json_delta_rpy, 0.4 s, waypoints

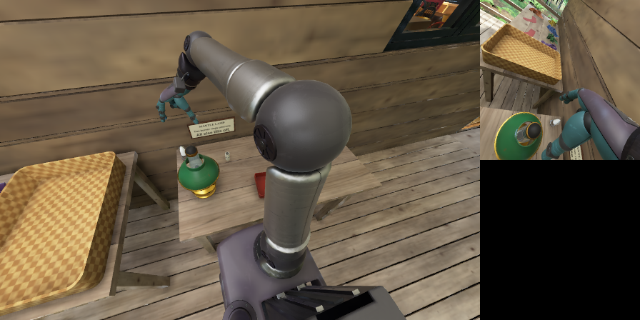R 507 200 509, 0 0 -100, 43 90 0, 96, tips 15 -12 123, 23 106 124, 6 106 125, -10 40 67, -22 39 61. Base. Head -17 52. Camera 14 132 859, 59 -18 -79, -29 -96 0

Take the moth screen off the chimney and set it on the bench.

{"arm": {"position": {"x": -0.2, "y": -0.3, "z": -104.7}, "thumb": {"thumb_x": -0.2, "thumb_y": 0.3, "thumb_z": 0.1}, "index": {"index_x": -0.1, "index_y": 0.1, "index_z": -0.1}, "middle": {"middle_x": -0.2, "middle_y": 0.0, "middle_z": 0.0}, "ring": {"ring_x": -0.1, "ring_y": 0.1, "ring_z": -1.2}, "little": {"little_x": 0.5, "little_y": -0.6, "little_z": -0.7}}, "head": {"pan": 0.0, "tilt": -0.1}}
